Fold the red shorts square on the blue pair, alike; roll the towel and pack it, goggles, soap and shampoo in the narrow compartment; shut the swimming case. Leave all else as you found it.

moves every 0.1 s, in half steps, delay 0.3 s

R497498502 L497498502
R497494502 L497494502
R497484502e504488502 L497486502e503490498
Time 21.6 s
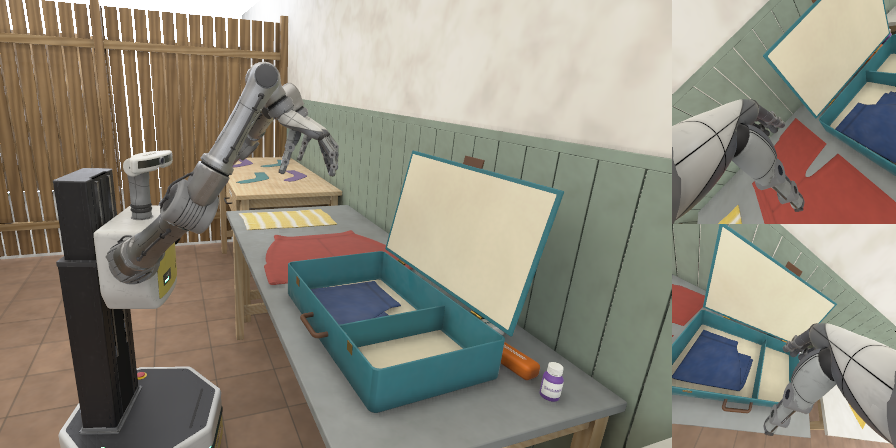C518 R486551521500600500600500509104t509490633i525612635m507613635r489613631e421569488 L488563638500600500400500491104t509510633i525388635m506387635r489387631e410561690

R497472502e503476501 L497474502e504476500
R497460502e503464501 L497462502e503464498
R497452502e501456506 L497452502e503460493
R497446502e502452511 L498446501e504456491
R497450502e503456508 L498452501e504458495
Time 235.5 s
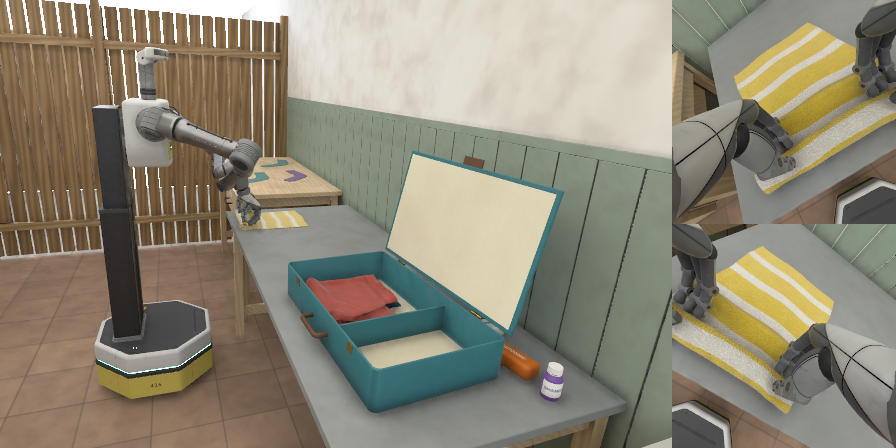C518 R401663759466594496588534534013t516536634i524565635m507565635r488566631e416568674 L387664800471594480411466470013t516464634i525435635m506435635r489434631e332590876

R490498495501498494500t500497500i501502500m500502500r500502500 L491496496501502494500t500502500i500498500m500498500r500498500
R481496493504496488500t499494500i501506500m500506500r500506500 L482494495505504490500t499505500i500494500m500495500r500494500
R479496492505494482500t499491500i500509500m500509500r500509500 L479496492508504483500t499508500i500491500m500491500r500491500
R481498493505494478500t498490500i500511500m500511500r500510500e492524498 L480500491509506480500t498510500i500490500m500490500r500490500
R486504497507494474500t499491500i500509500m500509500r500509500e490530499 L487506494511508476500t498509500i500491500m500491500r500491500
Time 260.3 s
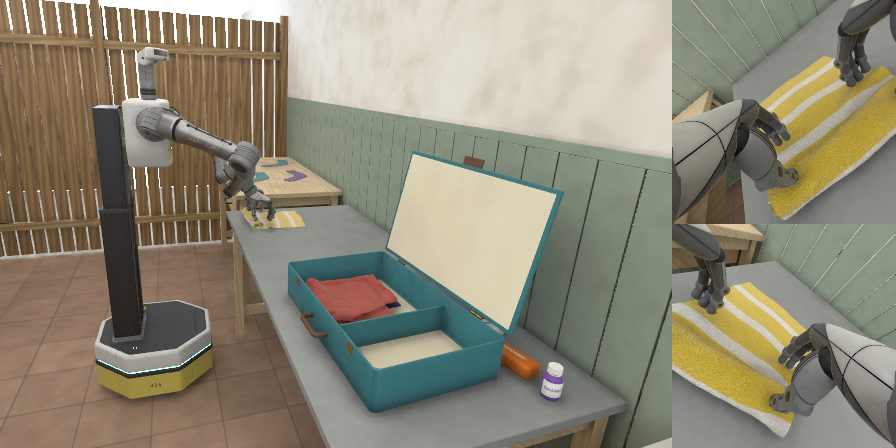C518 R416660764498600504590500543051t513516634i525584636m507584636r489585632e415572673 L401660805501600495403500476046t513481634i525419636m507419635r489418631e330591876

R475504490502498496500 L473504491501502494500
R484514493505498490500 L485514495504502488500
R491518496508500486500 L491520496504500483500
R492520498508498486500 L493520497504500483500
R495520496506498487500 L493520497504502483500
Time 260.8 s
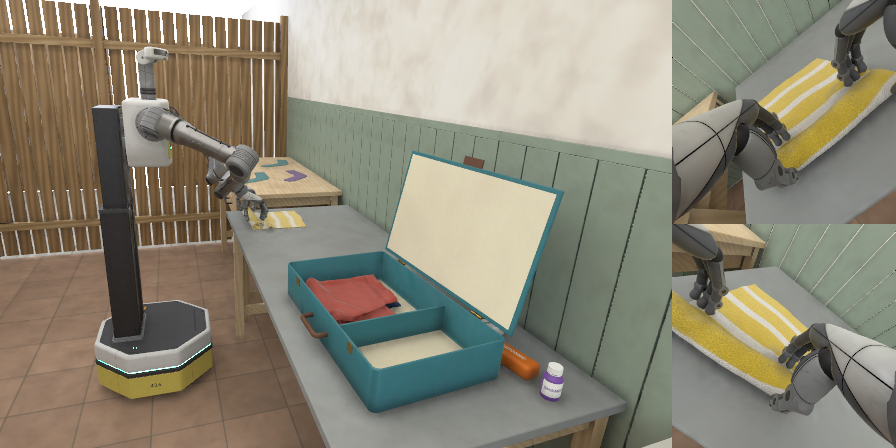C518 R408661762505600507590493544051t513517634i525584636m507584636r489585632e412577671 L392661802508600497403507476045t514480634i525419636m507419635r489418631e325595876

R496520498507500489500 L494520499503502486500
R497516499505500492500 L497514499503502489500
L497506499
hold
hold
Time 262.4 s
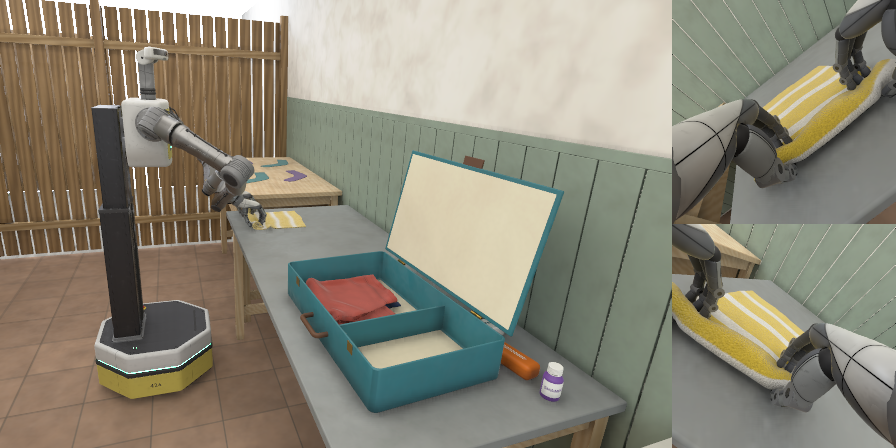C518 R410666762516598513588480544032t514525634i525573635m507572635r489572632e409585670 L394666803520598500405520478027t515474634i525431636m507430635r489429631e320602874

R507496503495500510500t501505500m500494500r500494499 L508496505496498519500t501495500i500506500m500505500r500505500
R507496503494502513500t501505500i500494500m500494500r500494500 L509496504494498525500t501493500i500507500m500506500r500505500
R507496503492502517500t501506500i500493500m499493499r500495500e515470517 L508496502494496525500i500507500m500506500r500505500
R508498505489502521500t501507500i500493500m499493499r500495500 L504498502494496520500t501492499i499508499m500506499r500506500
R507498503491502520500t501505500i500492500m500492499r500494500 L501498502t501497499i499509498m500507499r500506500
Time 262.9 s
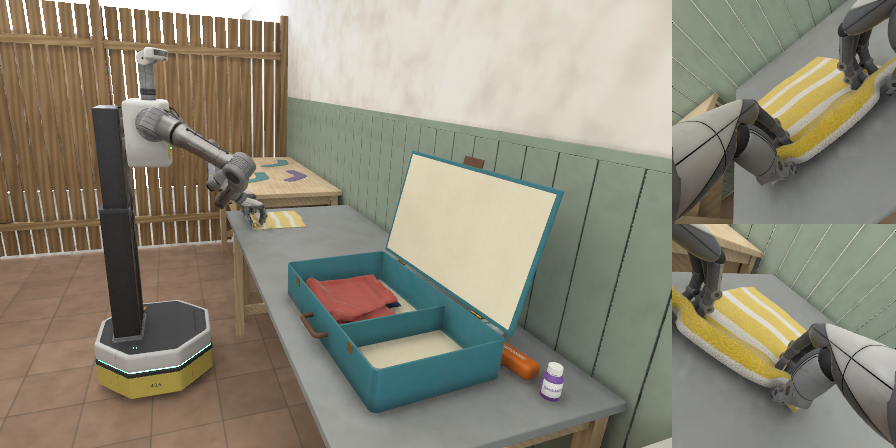C518 R412666763506599509589491544021t515529635i525566636m507565636r489562632e411581671 L396666803502600495403501476016t515470635i525439636m507437636r489438632e327596875

R506498501493504516500t501503499i500492499m500498499r500494500 L498498501499500503500i499504499m500507499r500506499
R502498499495502510500i499491499r500494500 Lm499507499r500506499
R499500498497502507500t501507498i499492498m499497498r500495499 L498500501499500503500m499507499r500505499
R499498498495504515500t503525494i497488495m499492497 L501498502495496515500t502484497i498508498m499504498
R502496499493506526500t505541485i495481490m499488495 L504496502490492525500t504466489i496517493m499508495
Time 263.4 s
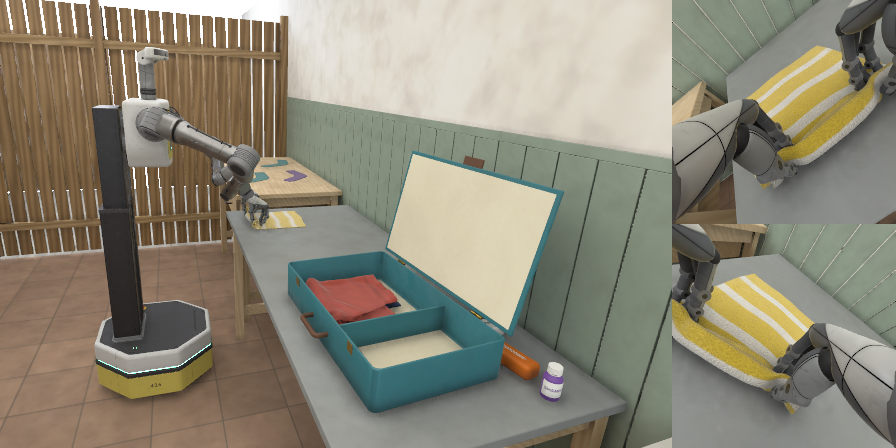C518 R413665764492600502590507542016t515527635i526558637m507562636r489555632e414574674 L396665803495600492404493475013t515473635i525443636m507444636r489446632e329593875

R503494498489508531500t507550475i494476486m499485493e517456523 L505494504488492529500t507452478i494526487m499513492
R502494499490508532500t507547476 L506492506487492532500t507451475i494527486m499514492
R502492499490508532500t506546476 L505494504487490532500t507452475e534464498
R502494499490508532500t506546475i494475487m501486493 L504492502487492532500t507451475i493526485m498515492
R502494499487508532500t507547475i494475487 L505494504489492531500t507451475
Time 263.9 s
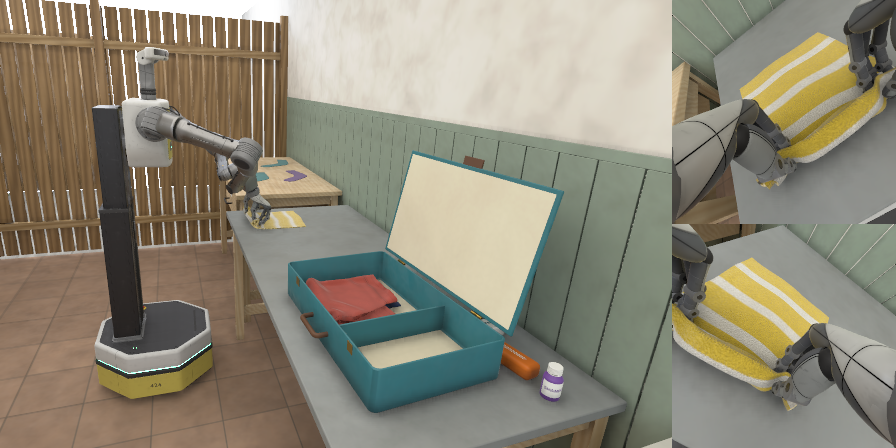C518 R413664763470595497589530536006t516534634i525555635m504558635r489553632e417566678 L396665804474595483409470471006t516468635i524447635m507445635r489447631e335588876

R502496499487508532500t507547475i494474487m501486493 L507496503489494531500t507450475m496516493
R502496499490508532500t507548475i494474487m500485494e508472540 L505496504487494532500t507450474i492525486m498516492
R503498498490506532500t507549475 L504496502487494532500t507449474
R503498498490506532500t507550474i493475486m496486494 L504498502487494532500t507449474
R501498497490506532500t508552474i493475486m496486494 L505498504487494532500t507449474
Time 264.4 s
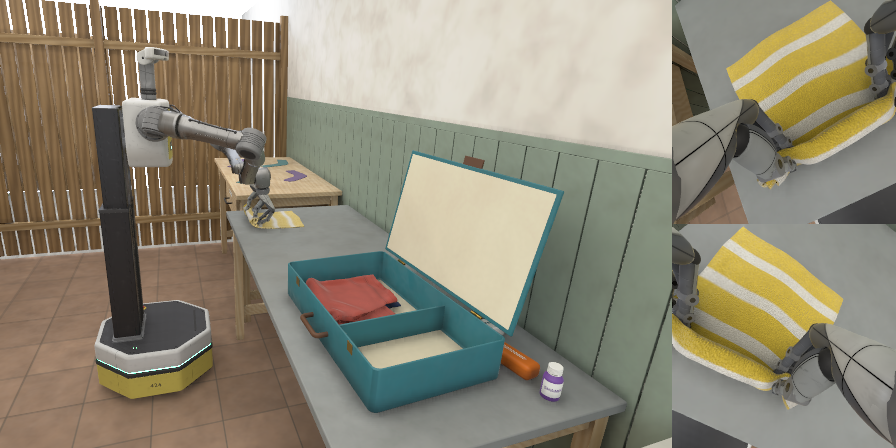C518 R412663763441581491577559525005t516533635i524552635m510556634r489553632e420558685 L397663804450581469425441470005t515468635i525448635m507446636r489447631e342581874

R499498498490504532500t508552473m496486493 L507498503487496532500t507449474m500515492
R499500498491504531500t508553473m496485493 L504500502488496529500t507449474
R497500499494504520500t508553473 L501498502492496517500t507448474
Rt508553473 L498498501t508448474
Rt508554472 Lt508448474
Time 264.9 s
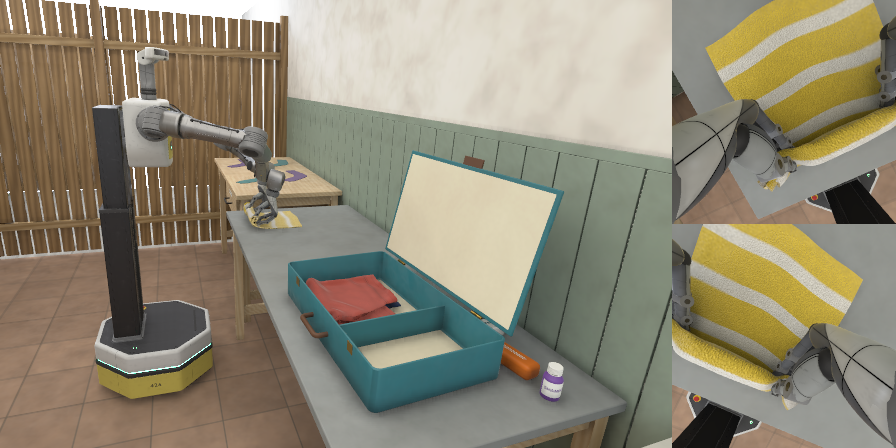C518 R412662763420558489557581516005t515532635i525551635m507555635r489552631e420560693 L398663804431558457447419476005t515469635i525449635m506447635r489448631e349580868

Rt508554472 Lt508448474m498515492
Rt508554472 Lt508448473
Rt508554472 Lt508448474
Rt508554472m496484492 Lt508448473
Rt508554472 Lt508448473
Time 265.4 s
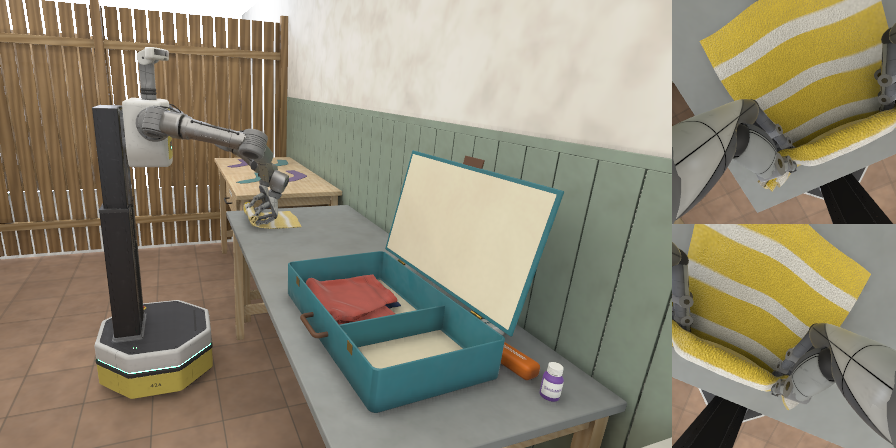C518 R412662763418556489554583514004t515532636i525551635m509555635r489552631e420561693 L398662804430556455449417476005t515469635i525449635m507447635r489448631e349581867

Rt508554472 Lt508448473
Rt508554472 Lt508448473
Rt508554472 Lt508448473
Rt508554472 Lt508448473
Rt508554472 Lt508448473
Rt508554472 Lt508448473
Rt508554472 Lt508448473
Rt508554472 Lt508448473
Rt508554472 Lt508448473
Rt508554472 Lt508448473
Rt508554472 Lt508448473
Rt508553472i492476486 Lt508448474
R502496499502498492500t506544480i495484491m498490494r500503500 L502496499503502493500t506457481i495516491m499509494r499497501
R506494501505496482500t502521493i499503500m499503498r500509500 L506494501507504484500t502479493i499496500m499495498r499490501
R509496504507494474500t500502498i500515501m500513500r500515501 L509496504511506476500t500497498i500485500m499486500r500482501
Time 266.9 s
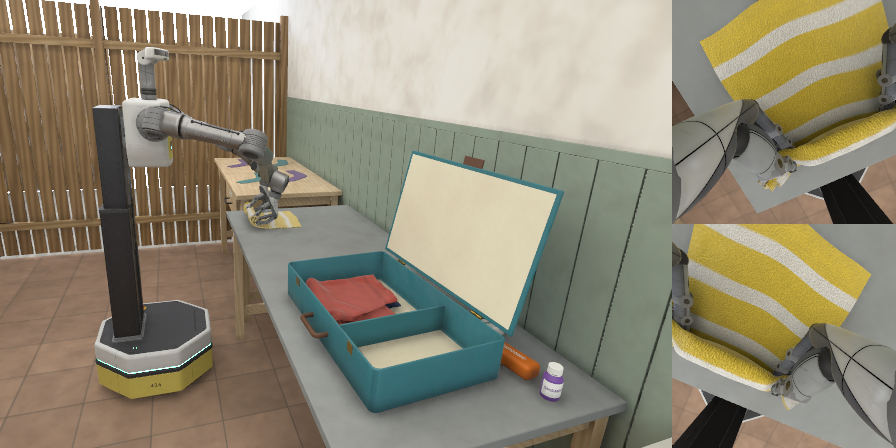C518 R412662763418556489554583514004t515532636i525551635m507555636r489552631e420561693 L398662804430556456449417476005t515469635i525449635m507447635r489448631e349581867

R512500504508494471500t500498499i500519501m501513500r500510499 L513500506514506473500t500502499i500481501m499485500r500486500
R512500504510496470500t499495499i499513499m501510500r500509500e502484492 L514500503512504471500i499487499m499488500r500492499
R510498505510496470500i499507498m500506499 L511498503511504469500t499504500m499494500r500498499
R508496505509494469500i500499499m500501500 L509496504512506471500t500501500i500501499m499500500e489498512
R507498503510496470500t500501500m500498500r500501500 L508498502511506472500t500498500i500499500m500499500r500501500e491500508
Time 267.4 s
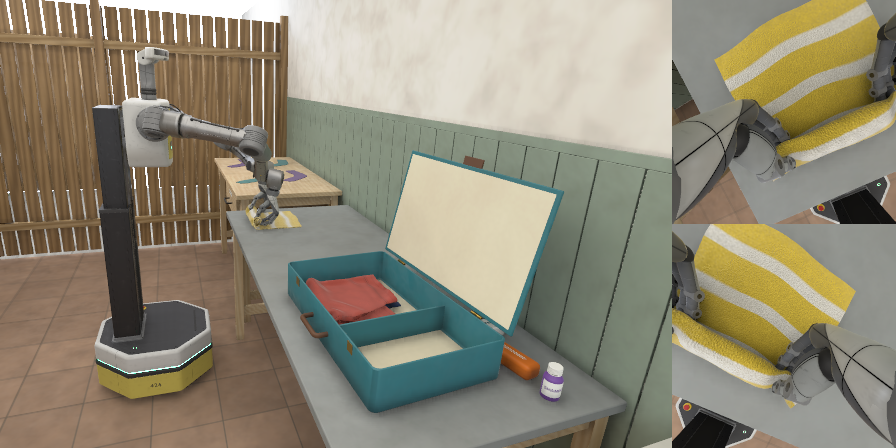C518 R416663764431572489569569521020t516533634i525569636m507569635r488566631e420556691 L401663806440572464434431471020t516467634i525430636m507432635r488430632e347579870

R503498501507498481500t501507499i500499500m500499500r500498500 L504498500507504481500t501491499i500503500m500501500r500503500
Rt501516496i499495498m500497498 Lt502483496i499507498m500503499
Rt502522493i499491497m500495498r500498500 Lt502479493i499512497m500506498
Rt501515495i499493498 Lt501486495i499508498r500502500
Rt500508497r500499500 Lt500494498i500504499m500502499
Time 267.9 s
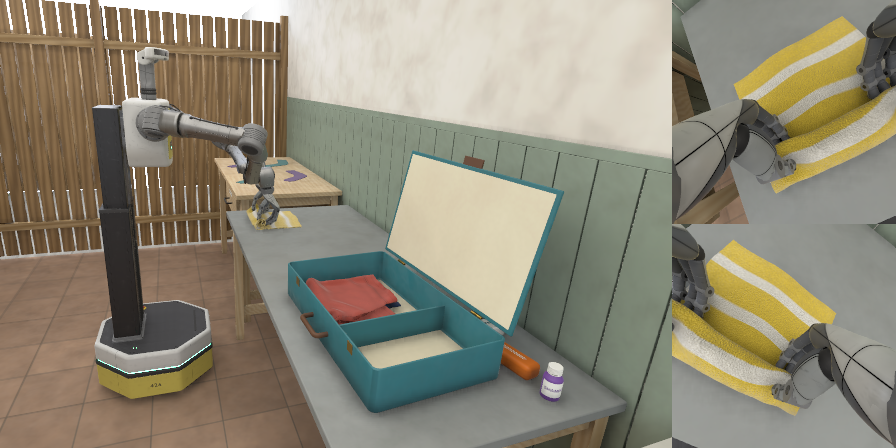C518 R418663765450586492582550528020t516534633i525571635m507571635r488569632e420556687 L405663807457586474419450469019t516464633i524429635m506429635r488431631e344579873

R500498500502498496500t499505499i500497500m499498500 L500498500502500496500t499497499i500502500m500501500r500501500
R509498504505496485500t498498500i500501500m500501500r500503500 L509498504507504484500t499503500i500498500m500497500r500497500
R515498505507494474500t497487502i500507501m500506500r500508500 L517498504510506475500t497513502i500493501m500493501r500491500
R512498504510492470500t497482502i500510501m500508500r500511500 L514498503510508470500t497517502i501491501m500491501r500489500
R507500503511492469500t497483502m500507501 L508498502511508469500t497516502i501492501
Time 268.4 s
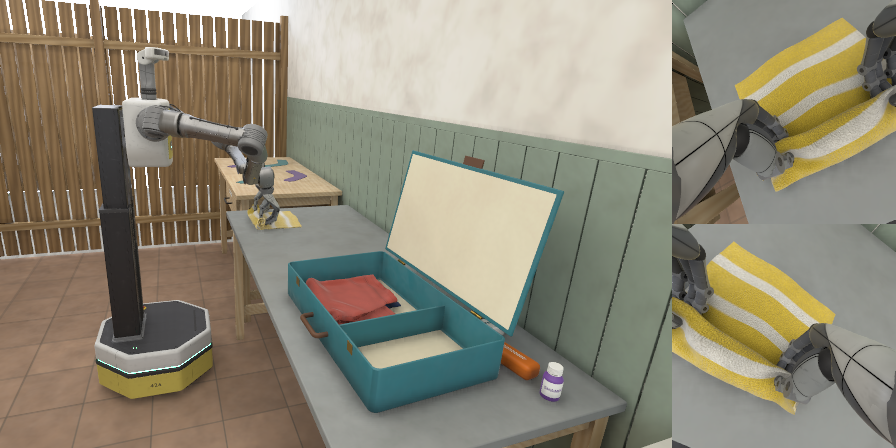C518 R419663766452588493583548529010t517543632i524568634m506569635r489567632e420557686 L405663807459588475418453469011t517458632i524432634m506431634r488433631e344580873

R504500502510492468500t498491501e493530481 L503500501512508471500t499508500i500496500
R501500502509492469500 L502500499512508471500
R498500501510492470500 L501500497511508472500
R497500499508494476500t500501500 L499500498508506476500
R496502498504496488500 L497500499506504487500e493508500
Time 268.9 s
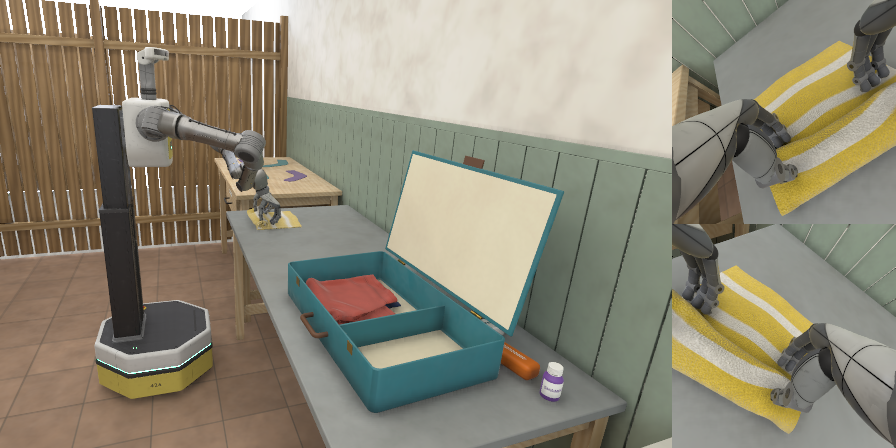C518 R424663767480598498590519539039t514523634i524578635m507578635r488579632e418564681 L410663809483598487406480472039t514477634i525422635m506422635r488422631e338586874

hold
hold
Rt500502500 L499500498
hold
hold
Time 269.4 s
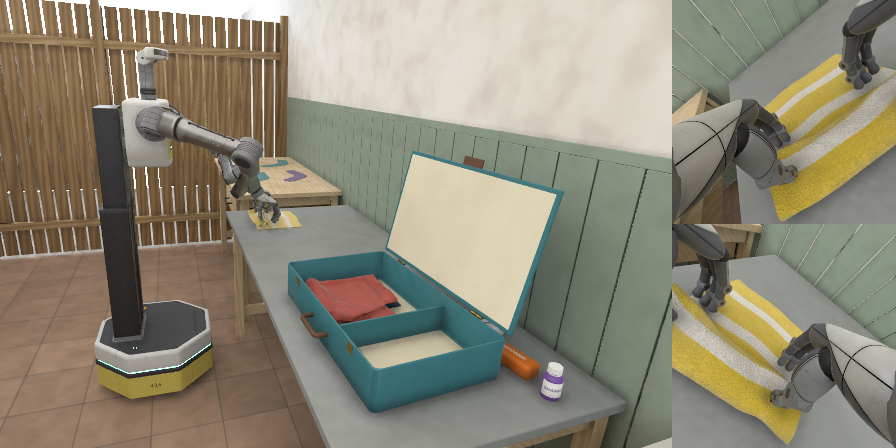C518 R424663767493600502590505543039t514522634i524578635m507578635r488579632e417568679 L410664809496600494403495475039t514477634i525422635m506422635r488422631e336588875

Rt500501499
Rt500501499 L498496497
hold
hold
R496490498502500496500r500499500 L497490499501500497500t500501500i500499500m500499500r500498500
R493480497503498493500t500502500i500499500m500499500r500497500 L497482499503500493500t500502500i500498500m500498500
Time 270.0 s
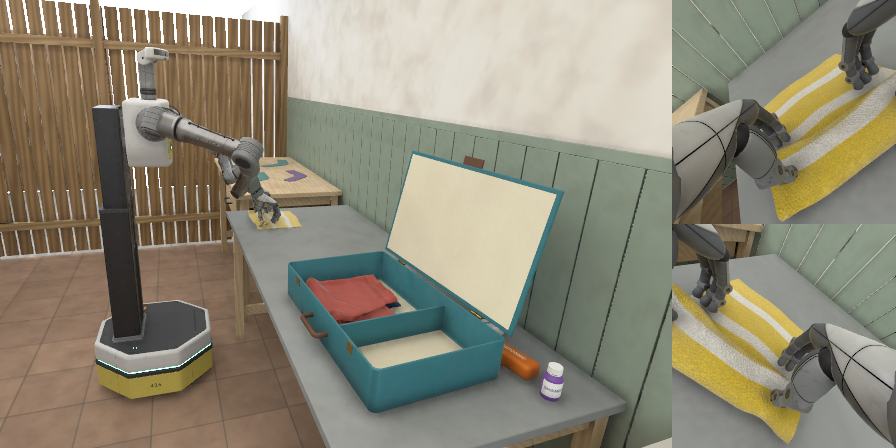C518 R424663767493600502590506543038t514523634i524578635m507578635r488579632e417568679 L410663808496600493403495475039t514477634i525422635m506422635r488422631e336588874

R491480496504498491500t500506499i500497499m500498499r500494500 L492480498504502491500
R488484496506498487500t500500501i501500500m500499500r500499500 L488484496504502488500
R477490493508498486500r500502500e494516490 L480490494503502486500
R472494489508498486500i500502501 L474494493503502486500
R476496492505500490500t500499500m500501500 L479496492503500489500
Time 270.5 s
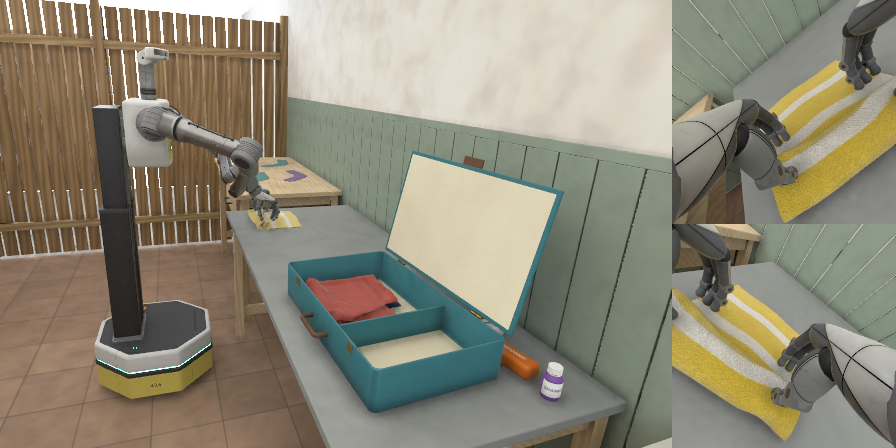C518 R423660767500600505590498544033t515527633i525576635m507577635r488575632e416569676 L409660808503600496403502476042t514479634i525420635m506420635r488420632e334589875

R485500495503500493500 L486500492502500492500
R491508496503500493500 L491508496500500493500
R495516496504498491500 L494516499502500492500e492514495
R494524499505498490500 L494524499504502491500e491516494
R494528499506500491500 L494526499503502489500e487522491
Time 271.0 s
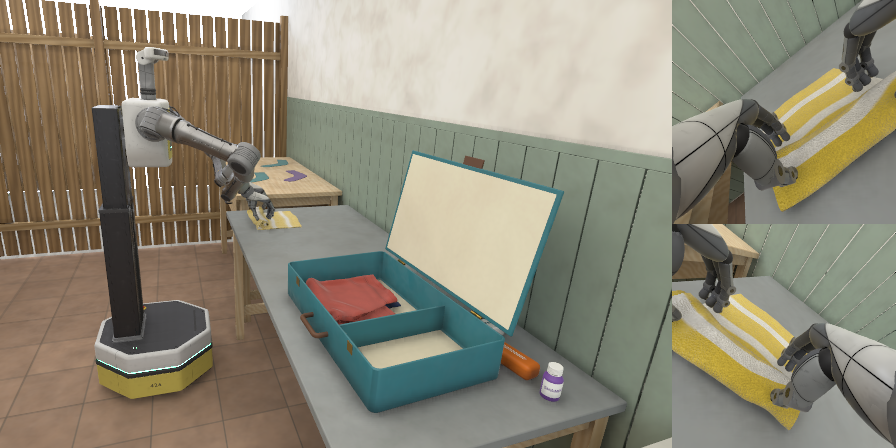C518 R418660765510599510589486544038t514524634i525578636m507578635r488578632e414574673 L405660807513599498404513477043t514479634i525420635m506420635r488420632e329593876

R496518498504500495500 L496516498
L497506499
hold
hold
R500502500501500497500t500501500i500497500m500498500r500497500 L500500500t500499500i500501500m500501500r500502500
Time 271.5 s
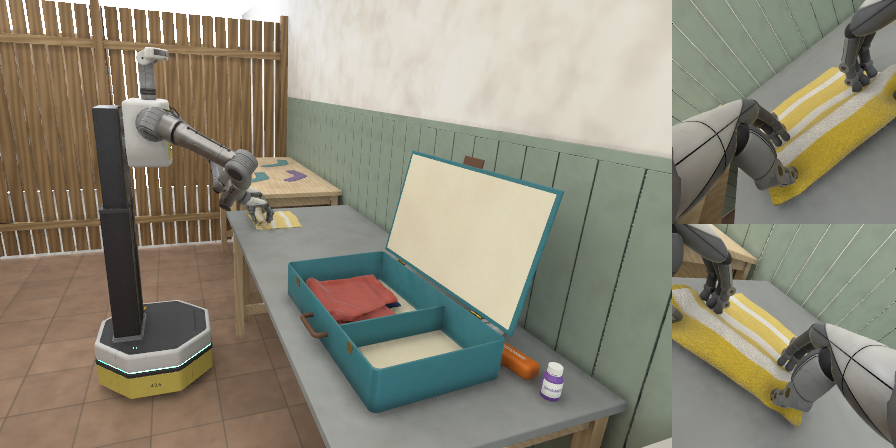C518 R418665765515598513588480544037t514524634i525578636m507578635r488578632e412580673 L405665807519598499404519478042t514478634i525420635m506420635r488420632e326597875

Rt501505500i500494500m500495500r500494500 L502500499t501496500i500504500m500505500r500505500
R502502499i500494500 L503502501r500505500
R502502499502500499500i500494500m500495500r500494500 Li500504500m500505500r500505500
R502500499t501504500i500494500m500495500r500494500 L501500502501500497500t500497500i500504500m500505500r500506500
R503500501i500494500m500495500r500494500 Li500504500m500505500r500506500
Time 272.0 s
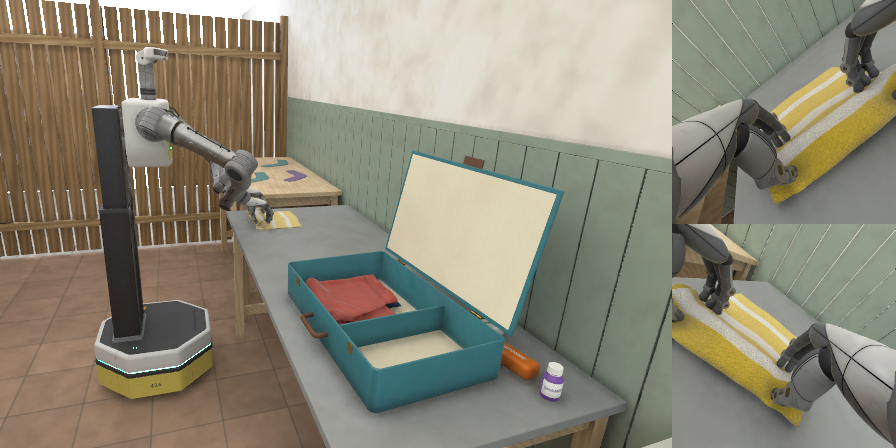C518 R418665765516598514587479544029t515528634i525572636m507573635r488572632e412580673 L406665807519598499404518478035t514475634i525423635m506424635r488424632e327597874

Rt501504500i500493499m500495500r500494500 L500500500i500504500m500505500r500506500
Rt501505500i500493499m500495500r500494500 L503500501t501497500i500504500m500505500r500506500
R503502501498500501500t501505500i500494500m500495500r500494499 L503500501t501496500i500504500m500505500r500506500
Rt501506500i500495500m500495500r500493499 L503500501i500505500m500505500r500506499
R502500499499500503500t500502500i500494500m500494500r500494500 Lt501495500i500505500m500505500r500507499
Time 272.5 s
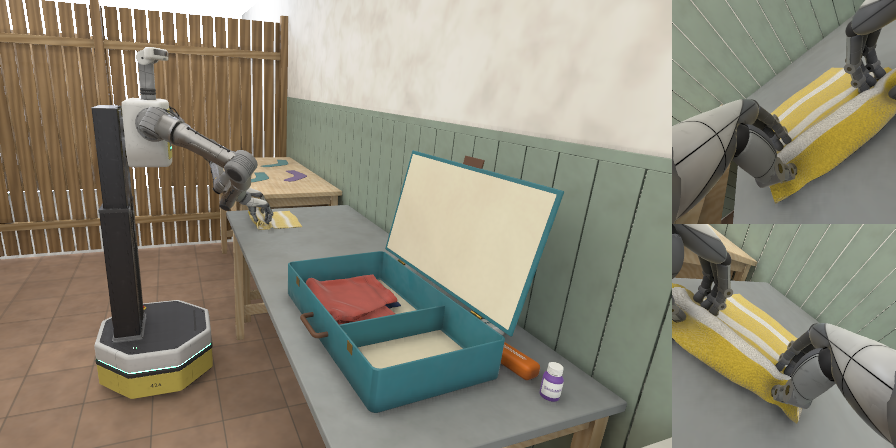C518 R419665765517598514587479544019t515530634i525565635m507567635r489564632e412580672 L406665807520598499404519478028t515474634i525429635m506430635r488431632e326597874

Ri500493499m500494499r500495500 L503500501t501495500i500505500m500506500r500506499
R500502500i499492499m500494499r500494500 Lt501494500i500505500m500506500r500505500
Ri499492498m500494499r500494499 Lt500497500i500506500m500506500r500505500
Ri499492498m500494500 Li500506499m500507499r500505500
R499502498497500502500i499497499m500494500 L498500501499500503500i500507499m500508498r500506499
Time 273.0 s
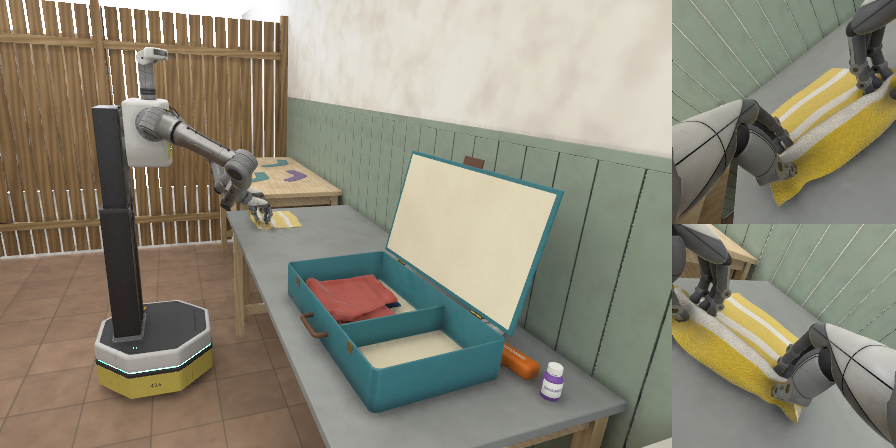C518 R419665766515598514588480544013t515529635i525558636m507560636r488555632e412579673 L407665807520598499404519478020t515472635i525436636m506437636r488439632e327597874

R497498499491502515500m500493499e513474513 L497498499496498517500i500506500m500508499r500507499
R497496499486502527500t502516497i498493498m499496498 L497494499493496530500i500505500m500501499
R497494499485504533500t504534489i496483493m499492495 L497492499489496535500i500506499r500504500
R499490498485506536500t507548478i494474487m498487492e520446525 L497492499487494536500t501493499m500502499e539456502
R499490498486508537500t507550474i493473485m499485491e520444528 L497492499487492536500t503477494i497510496m500507498
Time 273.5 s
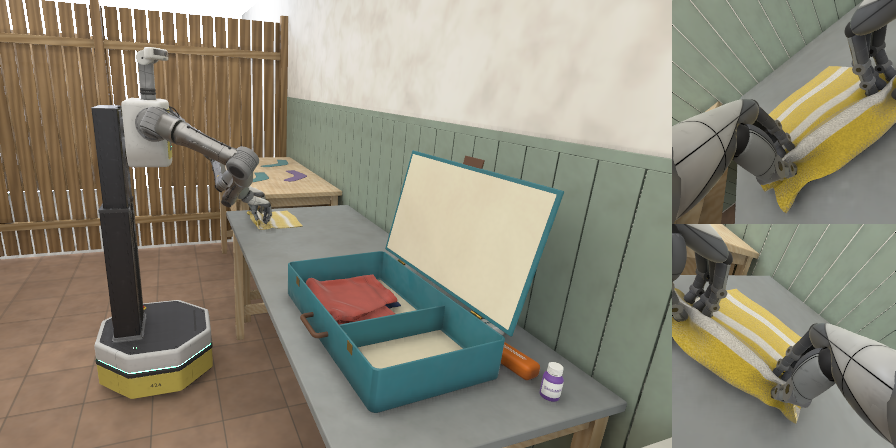C518 R419664766502600507590495544009t515530635i525555636m507556636r488552631e414575675 L407664807505600496403504476014t515473635i526443636m506443635r488447632e330593875

R499492498487510536500t507549475e517448527 L497492499487490536500t505461485i495517491m499512495
R500492500489510535500t507548475i493474486m503486493 L497492499486490535500t507452476i494524487m499515492
R500494500489510535500t507549474m503485492 L497494499486490535500t506454476
R500496500487508536500t507549474m500484492 L498498501486490535500t506454477i494523488
R501498497487508536500t507550474i492475486m498483492 L498498501486490535500t506454476i494524487m502514493
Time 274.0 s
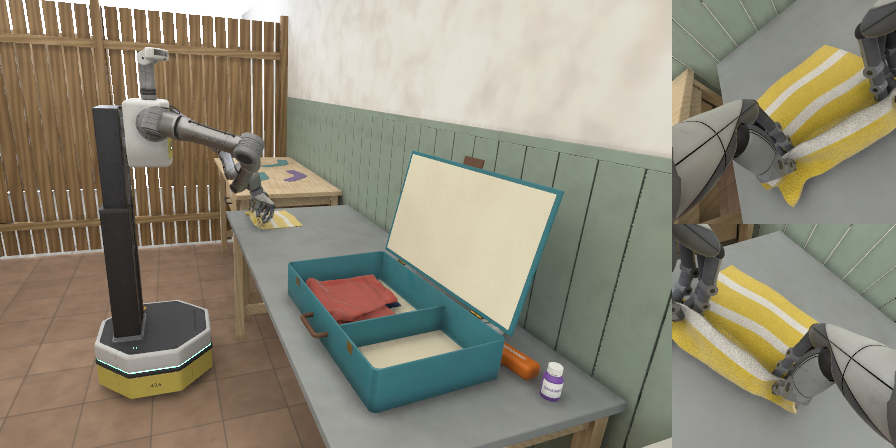C518 R418663765468595496588531535004t516533635i525552635m507556636r488552631e419561681 L405663806473595482410469470004t516467634i524447635m504446635r488448632e339583875

R501500497487508536500t507551474 L497500499485492536500t506454476i494525487
R499502498487508536500t508551473m498483491 L497502499485494536500t507453476m501515493
R500504500487506536500t508552473 L497504502486494535500t507452476i493524487
R500506500489506535500t508552473m499483491 L498506501486494535500t507451475i493525486m498516492
R499508498489506535500t508552473 L497508499485494536500t507451475
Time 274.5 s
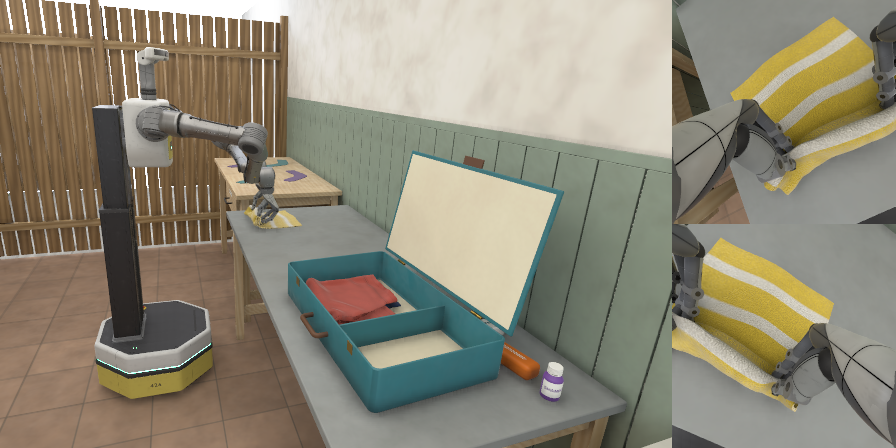C518 R417663764437577490574563523004t515532635i525550635m506554636r488552631e420554690 L403663806446577467428437471003t516467634i524449635m507447635r488449632e346579872

R496508498489506535500t508552473 L497508499485494533500t507450474
R496504498493504523500t508552473 L497504499491496520500t507450474
Rt508552473 Lt507450474
Rt508552473 Lt507450474
Rt508552473 Lt507450474
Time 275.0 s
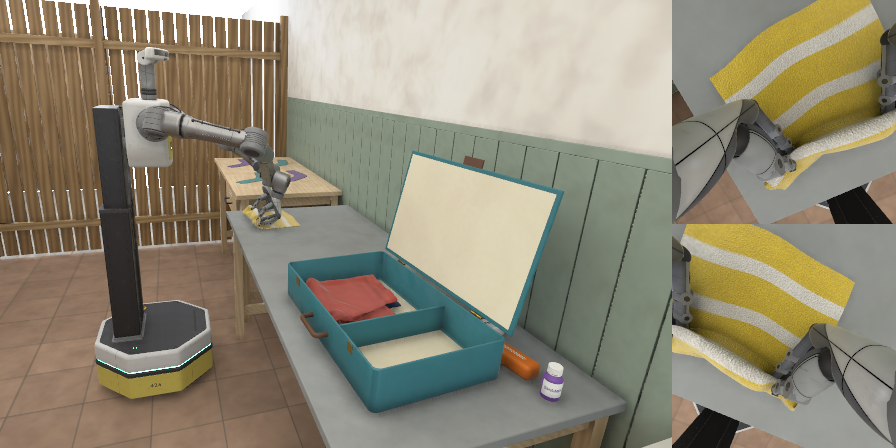C518 R416664765419557489555582515004t515532635i525550634m506554636r488552631e420560697 L403664806431557456448418476003t516467635i525449635m506448635r488449632e352580865

Rt508552473 Lt507450474
Rt508552473 Lt507450474
Rt508552473 L500500500t507450474
Rt508552473 Lt507450474
Rt508552473 Lt507450474
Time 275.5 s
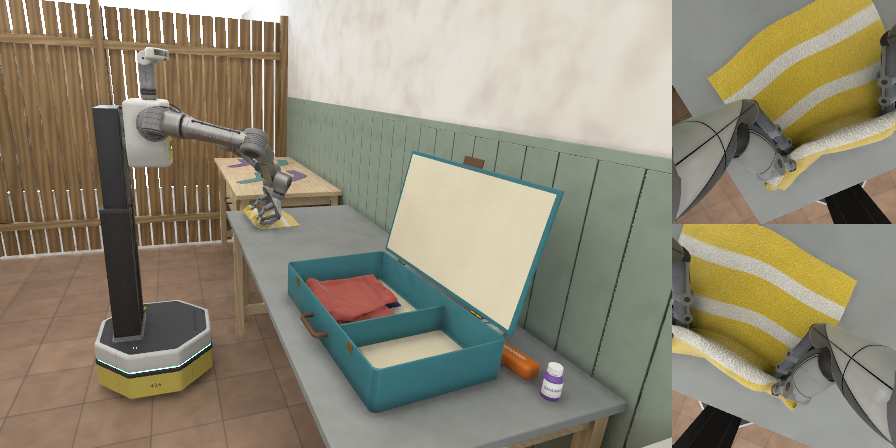C518 R416664764419557489556582515004t515532635i525550634m506554636r488552631e420560697 L403664806431557456448418476003t516467635i525449635m506448635r488449632e352580865

Rt508552473 Lt507450474
Rt508552473 Lt507450474
Rt508552473 Lt507450474
R497494499502498492500t507548477i494480489m499486493r500501501 L497496499503502493500t506453478i494520489m499512493r500498500
R496488498505496478500t504531489i498495497m500497497r500508501 L494488499511504479500t503471489i498506496m500501497r500492500e492484517
R494486499509494469500t501508497i501513501m500510499r500515500 L493486497514506470500t501492498i500488501m501488500r500485500
R493490500511494465500t500499499i500512500m500514500 L492490495515506467500t500501500i501483501m501486500r500488500
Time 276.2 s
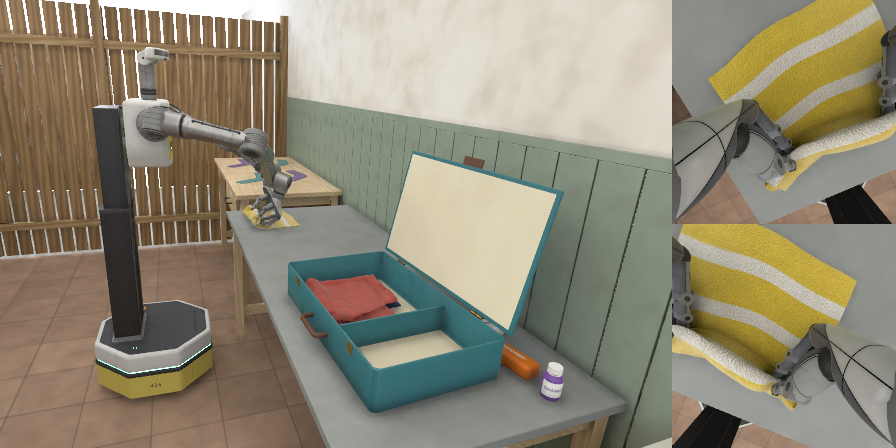C518 R416664764420559488558580516004t515532635i525550634m506554636r488552631e420559696 L403664806432559457446419476003t516467635i525449635m506447635r488448632e351580866

R492494498511494465500i499516499m500511499r500510500e503480482 L493494497515506467500t499504500i499485500m500487500r500490500
R493494497511494465500t499496500i498512499m500508499r500505500 L493494497515506467500t499505500i499489499m500491500
R493496497510494468500i499507500m500502500 L492496495513506468500t500502500i499497500m500497500
R489496497511494469500t500499500i500500501m500499500 L490496495511506469500i500501500m500501500
R489496497510494478500t501506499i501500500m500499500r500498500 L492496495507506477500t500497500i500499500m499500500
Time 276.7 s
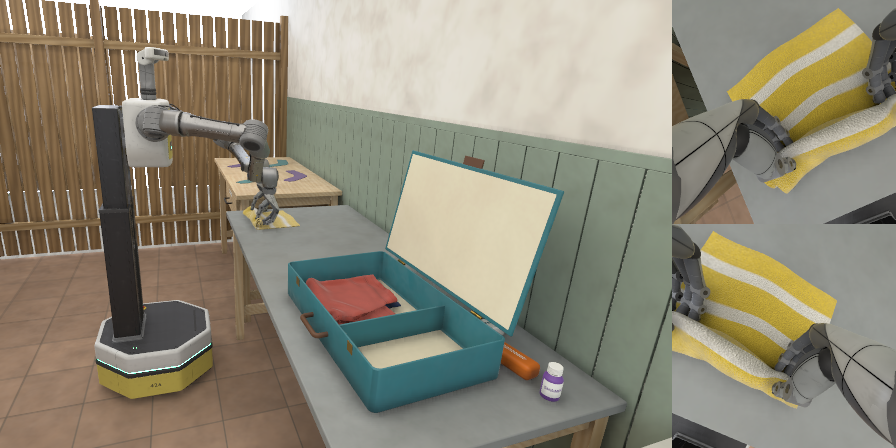C518 R416662764444583491579556526022t516532634i525570635m507571635r488568631e421552690 L403662806451582471423444469023t515468634i525429635m507429635r488432631e346578873

R494498499505498490500t501513497i500496499m500498499 L495500496503502489500t501491498i500502499m500501499r500503500
Rt502519495i499493498m500497499 L497500499501500497500t501487497i500504499m500502499
R502500499500500500500t501514496 Lt501490497
Rt500508498 Lt500495499
Rt499503499i500498499r500499500 Lt499498500
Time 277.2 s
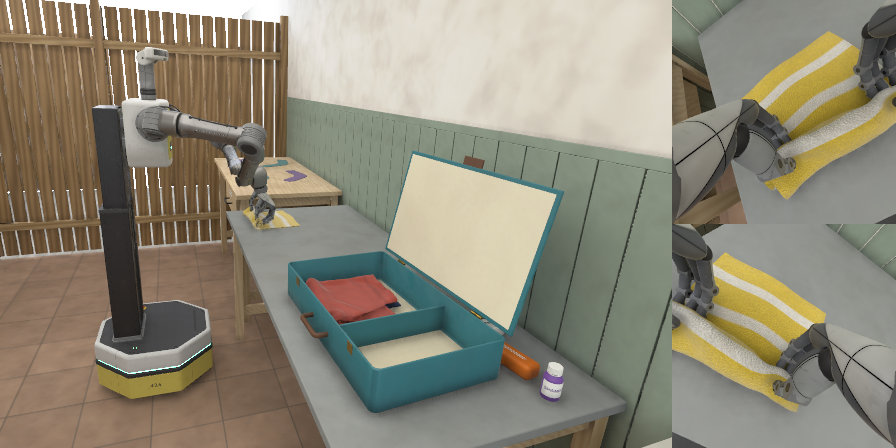C518 R416662764459591494586541532010t517543632i524568634m507569635r488567631e420555685 L402662806465591478414460469013t517460633i525431635m506430634r488433631e341580875

R500500500503498493500t499500500i501500500m500499500r500501500 L502498499503502493500t499502500i500499500m500499500r500498500
R504500502507496484500t498491501i501505501m500505500r500507500e498512497 L506500501505504485500t498510501i500494501m500495501r500492500
R504504502505496485500t497482501i501510501m500509500r500512500 L506504501506504487500t497517501i500490501m500491501r500488500
R500506500t497482501i500510501m500509500r500511500 L501508502503502493500t497516501i500490500m500491500r500489500
R499510498499500503500t498487501 L498510501500500500500i500494500
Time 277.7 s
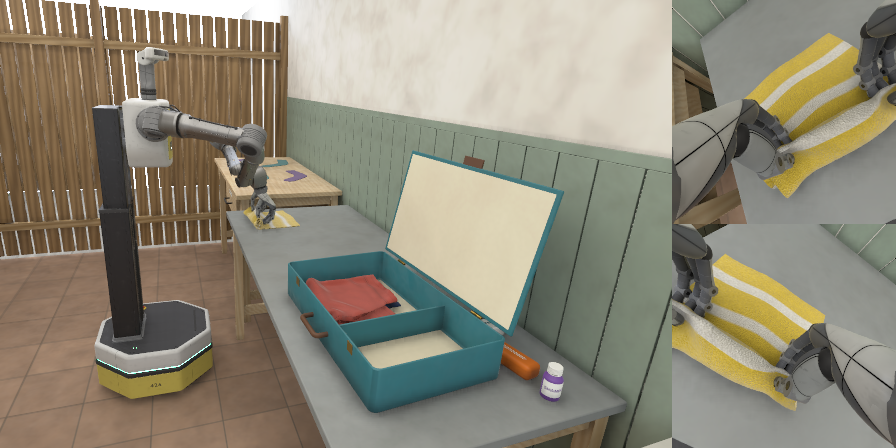C518 R417662765464593496587535534014t517540633i525570635m507571635r488569631e420556684 L403662806470593480412464470017t517462633i525430635m506429635r488431631e340581875

R499510498499502506500t499495500 L497510499497498507500m500498500
R497508499499502506500t500499500 L496506498
L496502498
hold
R496502498 Lm500499501
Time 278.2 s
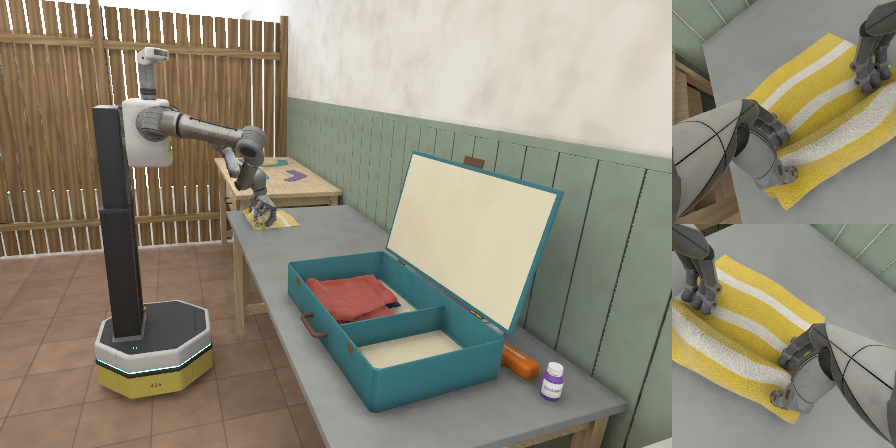C518 R417665765464593496587536534041t514522634i525579636m507579635r488580631e420558685 L403665806470593480412465470041t514478634i525421635m506421635r488420631e340582874

Rm500501501 Lr501499500
hold
Rt500499500i500501500m500502501r500501500 Lt500501500i500499500m500498501r501498500
R491496496500500496500t499496500i500506500m499506501r500504500 L492496495501502497500t499504500i500495500m500494501r500495500
R484486493503498489500t499492500i500510499m499511500r500508500 L484488493504502491500t499507500i500490500m500489500r500490500e494498506
R481484493503496486500t498490500i500514499m499515500r500510500 L478486490508504486500t498510500i500487500m500485500r500489500
R484488493504496488500t499493500i500507500m500509500 L474490488508506483500t498511500i500489500m500486499r500490500
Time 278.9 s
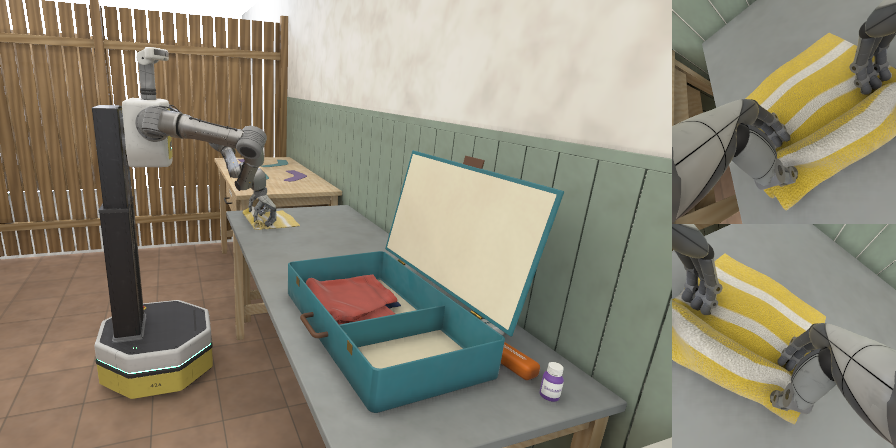C518 R416665765465594495588534534044t514521634i525581636m507581635r488582631e420558684 L403664806470594480411466470044t514479634i525419635m506420635r489418631e340583875

R485498495505494482500i500502501m501502500 L475498490508506479500t499509500m500493500r499493500
R488508496508494476500i500498501m501497500 L480506494510506478500m500498500
R488514496509492473500 L484512493510506478500m500501500
R488516496507492474500i500499500e487544491 L489516493510506478500
R489516497508496476500e488540496 L490518495508506479500
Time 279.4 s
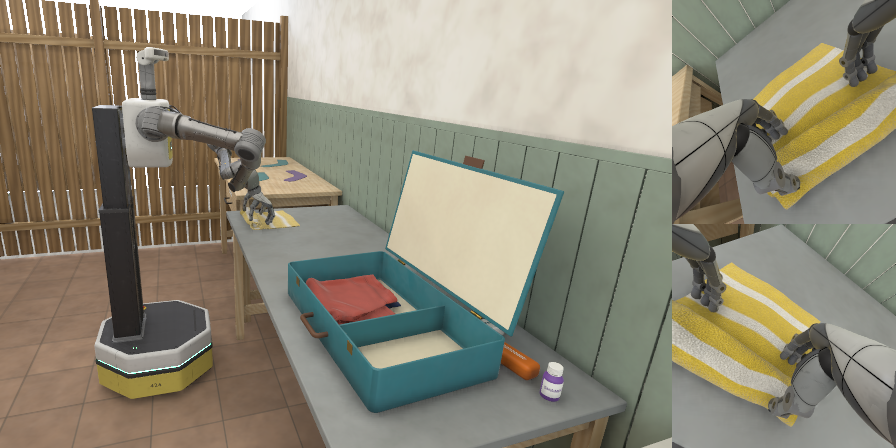C518 R414663763479598498590520539065t512511634i525592636m506593636r488591631e418563679 L398663804485598488406482472072t512493634i525405635m506403635r489404631e334587876

R492514498509496480500 L491514496505504482500
R494508499506498487500 L493508497503502489500
R496504498 L496504498
hold
hold
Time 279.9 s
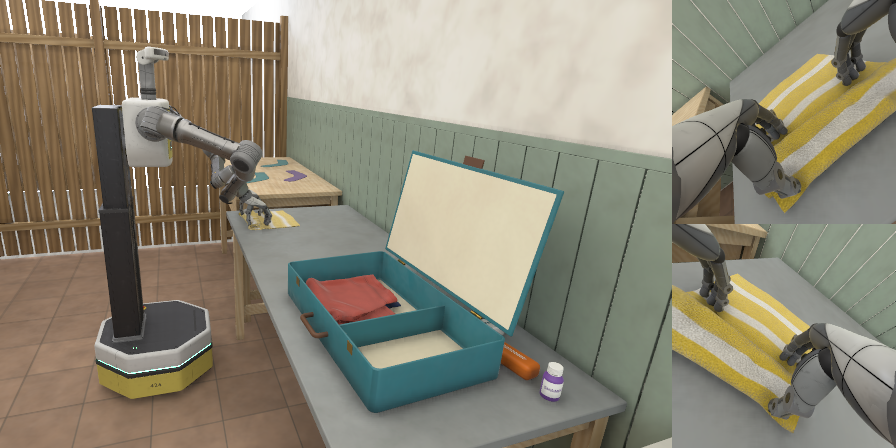C518 R412667763500600505590498544063t512512634i525591636m507591636r488592631e415573677 L397667804503600496403502476073t511493634i525405635m506404635r488404631e329594875

R503488501t500498501m500501500 L500486500t500502500i500499500
R502474499t499495501i500504500m500504500r500504500 L497472499501500497500t499506500i500496500m500496500r500496500e507486507
R487474494502500496500t499493500i500506500m500506500r500506500 L486472497501500494500
R472480489503498493500t499495500 L473480491503500493500t500503500m500497500
R468490490503498493500t500498500e496508498 L469492489501500494500
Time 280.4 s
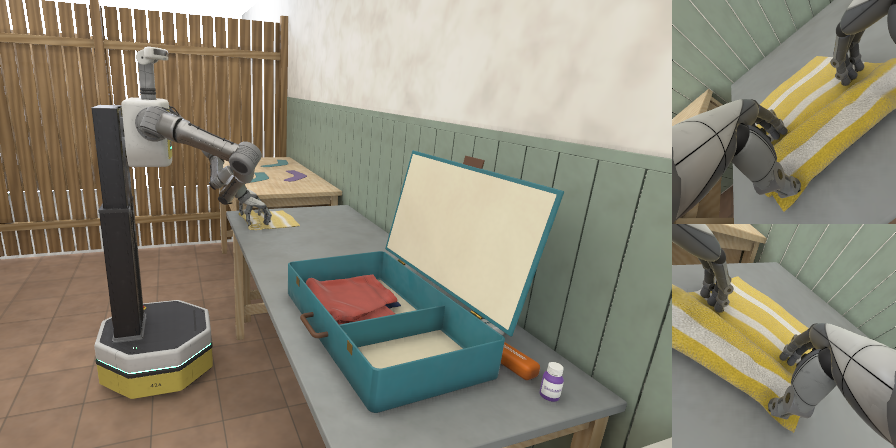C518 R413664763501600505590497544066t512509634i525591636m507592636r488592631e416571676 L397664804504600496403503476076t511495634i525403635m506403635r488403631e329593876

R473500491504500495500 L475500490501500494500t500499500
R484512493503500493500 L484510493502500492500
R491520496504500491500 L491518496502500492500
R496518498 L496520498501500494500
R499516498 L499516498
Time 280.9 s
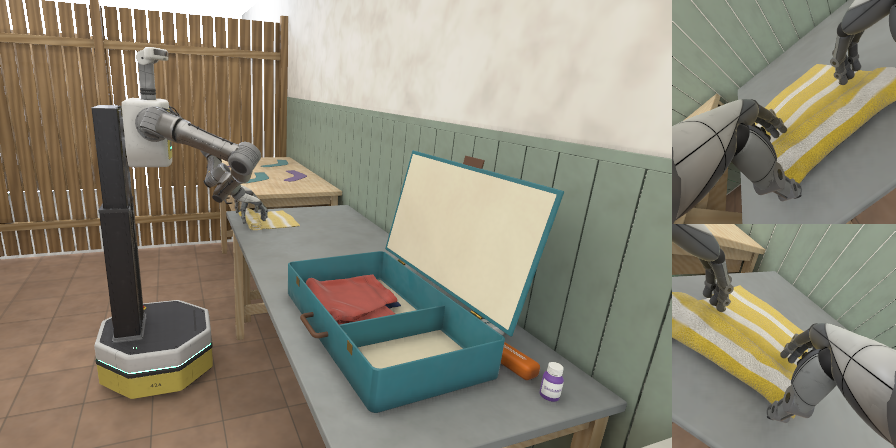C518 R407663761507599508589490544075t511505634i525596636m507597636r488597631e414575675 L391663802511599498403510476081t511498634i525401635m507400635r488400631e326596876

R500508500 L500508500
hold
Lm500501500
hold
Rt500499500m500498500r500498500 Lt500499500i500502500m500502500r500502500
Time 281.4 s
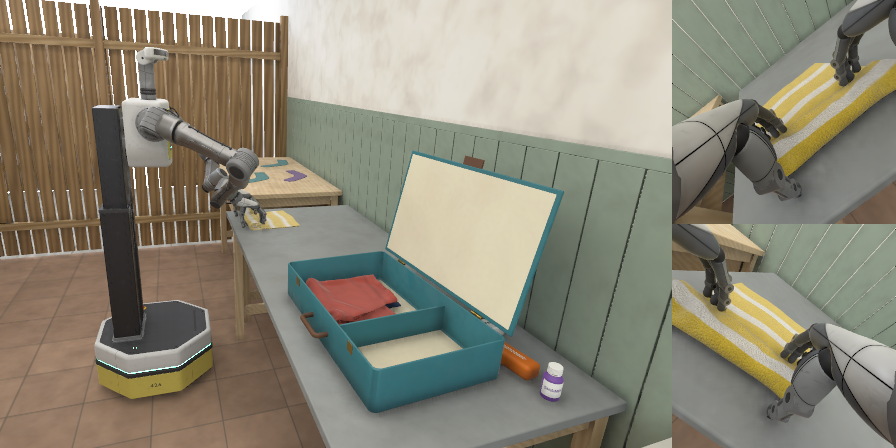C518 R407666761510599510589487544075t511505634i525596636m507597636r488597631e413578675 L391666801513599498404512477081t511498634i525401635m507400635r488400631e324598875

R500500500t500502500i500496500m500495500r500495500 L500500500t501496500i500505500m500505500r500505500
R503500501 L503500501i500505500m500505500
R504500502m500495500r500495500 L504500502t501496500i500506500m500505500r500505500
R506500501t500502500i500496500m500495500r500495500 L504500502t501495500i500506500m500505500r500505500
R506500501t500502500i500496500m500495500r500495500 L504500502i500505500m500505500r500505500e508492502
R506500501t500503500i500496500m500495500r500495500 L506500501t501495500i500505500m500505500r500505500
R504500502502500499500i500496500m500495500r500495500 L506500501t501495500i500505500m500505500r500505500
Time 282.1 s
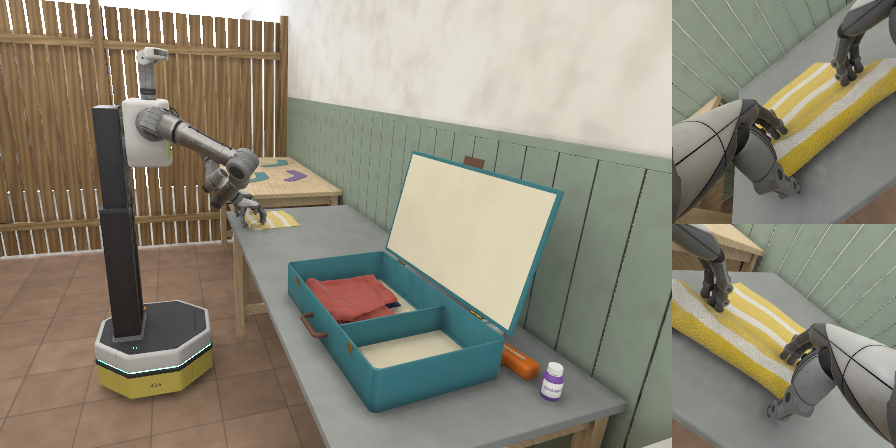C518 R407666761509599510589487544069t511506634i525593636m507591636r488591631e413578675 L392666802513599498404512477071t511494634i525407635m507406635r488406631e324598875

R504500502t500503500i500495500m500494500r500495500e503496505 L504500502501502497500t501495500i500505500m500505500r500505500
R504500500501500497500t501503500i500495500m500494500r500495500 L504498502t501495500i500505500m500505500r500505500
R506500501t501504500i500495500m500494500r500495500 L504500502501500497500t501495500i500505500m500505500r500505500
R506500501501500497500t501504500i500494500m500494500r500495500 L504500500t501495500i500505500m500505500r500505500
R504500502t501505500i500494500m500494500r500495500 L504500500t501496500i500505500m500505500r500505500
